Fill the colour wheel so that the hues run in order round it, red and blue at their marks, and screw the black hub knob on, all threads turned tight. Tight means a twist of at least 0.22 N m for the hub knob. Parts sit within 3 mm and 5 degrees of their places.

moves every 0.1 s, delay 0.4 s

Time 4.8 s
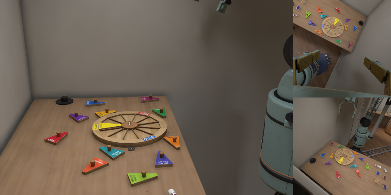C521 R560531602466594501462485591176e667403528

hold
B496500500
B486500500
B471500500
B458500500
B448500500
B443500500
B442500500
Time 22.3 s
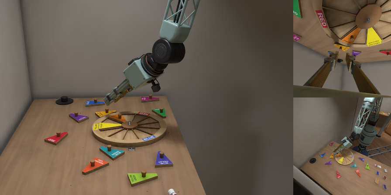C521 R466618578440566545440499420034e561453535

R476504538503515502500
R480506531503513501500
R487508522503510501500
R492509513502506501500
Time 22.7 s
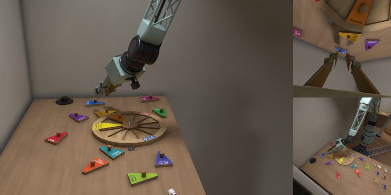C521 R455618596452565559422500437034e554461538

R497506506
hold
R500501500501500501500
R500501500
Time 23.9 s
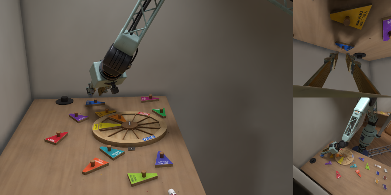C521 R445625610465561571410500456034e543477541

hold
R500500500500500500466
hold
hold
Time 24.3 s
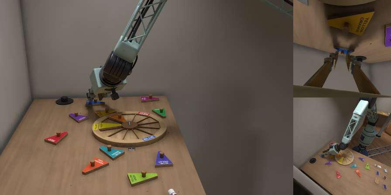C521 R445629610465560571410500456034e541480541

hold
hold
hold
hold
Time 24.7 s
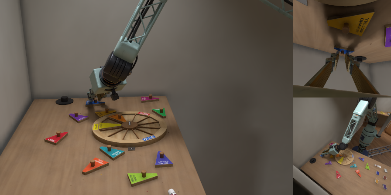C521 R445629610465560571410500456020e541480541

hold
R500493500
R501486500499499500500
R503477497499495500500
R505474494499490500500
R510476488500485501500
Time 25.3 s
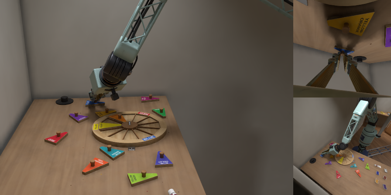C521 R445629610465560571410500456013e541480541

R515484481500482501500
R518492476499480501500
R518496475499480500500
R518498476499480500500
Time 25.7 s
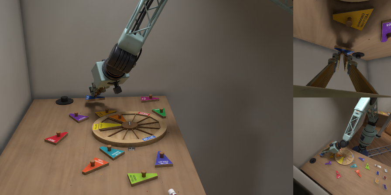C521 R446621609459560569414500449013e546472541

R517500476498481500500
R518500476498480501500
R518502475498479500500
R518501475498478501500
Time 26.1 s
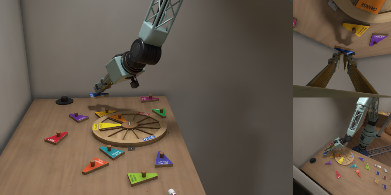C521 R452616601444559558428499431013e555461544

R517501474498478500500
R517501474497478500500
R517501474497478500500
R518501475497478501500
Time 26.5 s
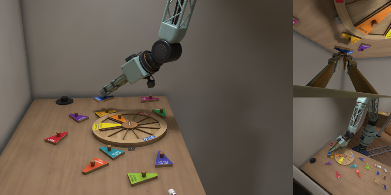C521 R460616591430559540449499414013e561455549

R518501475497478501500
R517500475497477501500
R517500475497477500500
R517500475497477500500
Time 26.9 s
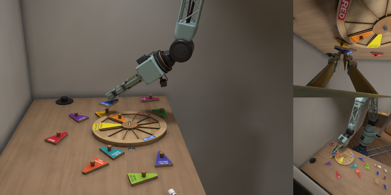C521 R468616579421559516479498402013e565452556

R516501475497477500500
R516501475497478500500
R516500475497478500500
R516500475498478500500
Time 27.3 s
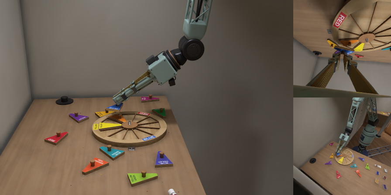C521 R475616568419559492508496400013e569451565

R516500475498478500500
R516501474497478500500
R516501475497478500500
R516502475498478500500
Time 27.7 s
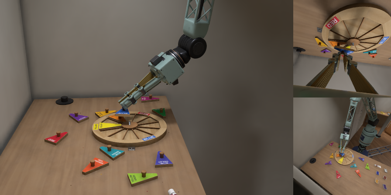C521 R482616557425558468536495407013e571452572

R515503474498478499500
R515505475498479499500
R514508476498479499500
R509512483498485500500
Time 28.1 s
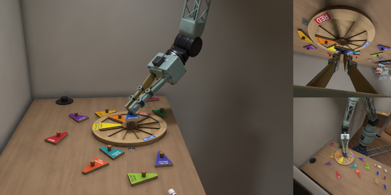C521 R489616547438558447562493422013e572454577

R503515493499493500500
R500511499499498500500
hold
R500501500
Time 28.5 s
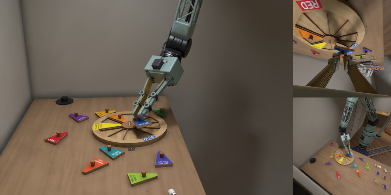C521 R496618536457557430582492443013e568458577

hold
hold
R499503500
R499506500501500501500
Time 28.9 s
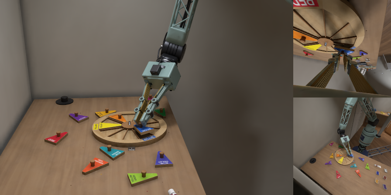C521 R496622534462556426585490449013e564463579

R499508500
R500507501
R499505502500501500500
R498503503
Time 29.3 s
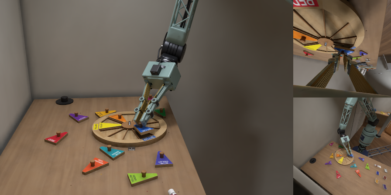C521 R496622534462556427585491449013e564463579

R498502503502500501500
R499501502503500502500
R500502499505501503500
R500502498506501504500
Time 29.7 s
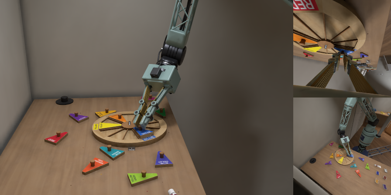C521 R496625535461556427585492448013e563466580

R500502498505500503500
R500502499
R500502499501499500500
hold
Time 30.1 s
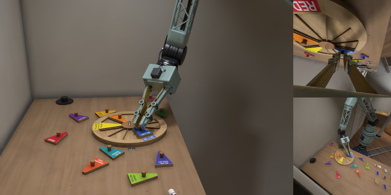C521 R496626535460558429585496448013e563465579

R500501499
hold
R500501499500500500510
R500501499500500500509
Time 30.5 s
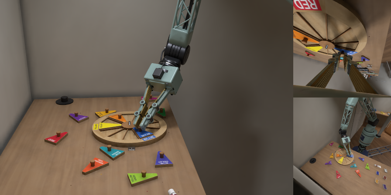C521 R496626535458560432585501448013e564463577

hold
hold
hold
R500494500
R499488500500500500512
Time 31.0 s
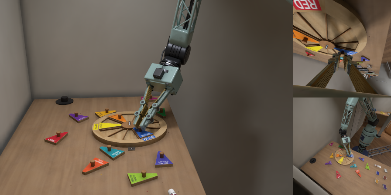C521 R496626535457560432585501448013e564463577

R494482493501503500500
R487481482501507499500
R478485469501511499500
R472491463501514499500
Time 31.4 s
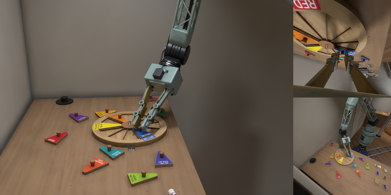C521 R496627534458560432585501448022e564462577

R468497459501515499500
R468499458501516499500
R471503462501515499500
R475506466502513500500
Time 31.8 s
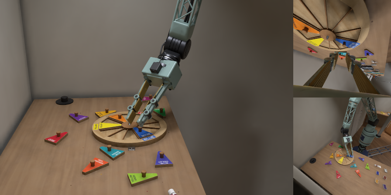C521 R492619530454561436582501442034e566455567

R482508476501510500500
R488510485501508500500
R494507494
hold
